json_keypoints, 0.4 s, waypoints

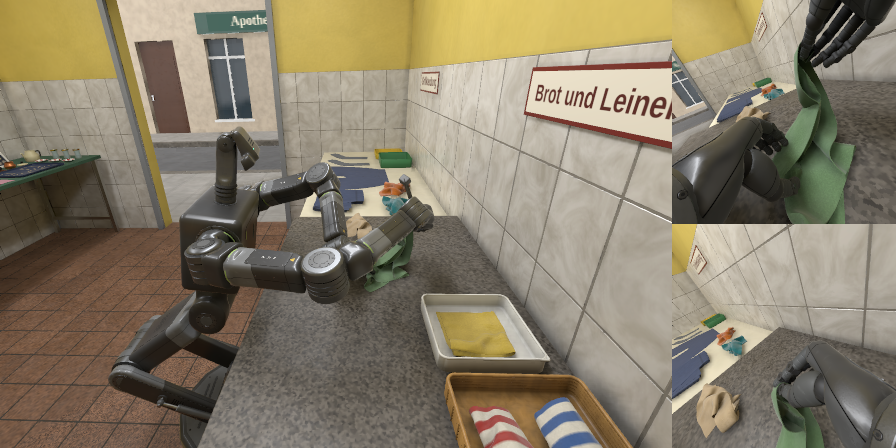R 634 23 172, -31 77 -56, 93 38 1, 0, tips 12 44 124, 21 47 124, 6 53 127, -13 47 121, -28 49 109. L 518 -24 32, 44 23 -87, -23 -91 -35, 49, tips 15 -15 124, 21 -80 126, 4 -79 126, -12 -80 122, -28 -83 110. Base. Camera 381 -968 604, 1 91 -41, 100 -3 -3
{"right": {"points": [671.4, -69.0, 239.1, 625.1, 19.4, 171.7, 643.6, 26.9, 171.8], "thumb": [11.6, 43.6, 123.5], "index": [21.2, 46.5, 124.4], "middle": [5.9, 52.6, 127.2], "ring": [-12.6, 47.0, 121.4], "little": [-28.0, 49.1, 109.5]}, "left": {"points": [465.5, -51.5, 136.4, 509.9, -55.1, 19.7, 525.5, 7.7, 44.2], "thumb": [15.0, -15.2, 124.4], "index": [21.3, -79.9, 125.6], "middle": [4.1, -79.1, 125.8], "ring": [-12.4, -80.2, 121.5], "little": [-27.9, -82.7, 109.6]}, "base": [0.0, 0.0, 0.000]}

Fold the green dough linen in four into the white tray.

{"right": {"points": [671.3, -68.9, 239.1, 624.8, 19.5, 171.8, 643.6, 27.1, 171.9], "thumb": [19.8, 76.6, 105.3], "index": [18.4, 28.7, 114.8], "middle": [5.0, 38.9, 119.9], "ring": [-12.6, 47.5, 121.3], "little": [-27.5, 49.5, 109.4]}, "left": {"points": [464.2, -48.1, 135.1, 510.2, -45.4, 20.9, 522.7, 4.8, 40.6], "thumb": [15.0, -21.2, 124.4], "index": [21.3, -72.2, 125.6], "middle": [4.1, -69.9, 125.8], "ring": [-12.4, -72.2, 121.6], "little": [-27.9, -77.3, 109.6]}, "base": [0.0, -0.1, 0.000]}
